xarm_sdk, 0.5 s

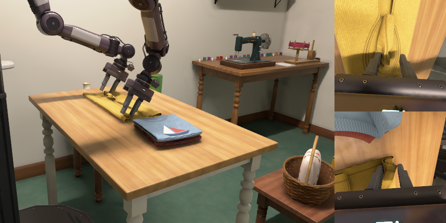R 345 -160 815, -52 0 -86, -86 1 52, 30. L 407 151 821, -52 0 -86, -86 0 52, 40. Base. Camera -223 -1171 1211, 57 76 -32, 81 -59 5
right.set_servo_cartesian([345.2, -159.9, 814.6, 148.9, -0.2, -90.2])
right.set_gripper_position(236)
left.set_servo_cartesian([406.6, 151.4, 820.9, 148.9, 0.1, -90.0])
left.set_gripper_position(310)
base.move(0.0, 0.0, 0.0)

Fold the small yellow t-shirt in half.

right.set_servo_cartesian([344.2, -161.4, 813.6, 165.1, 0.0, -90.1])
left.set_servo_cartesian([405.6, 151.0, 818.6, 165.3, 0.2, -90.0])
base.move(-0.1, -0.1, 0.0)
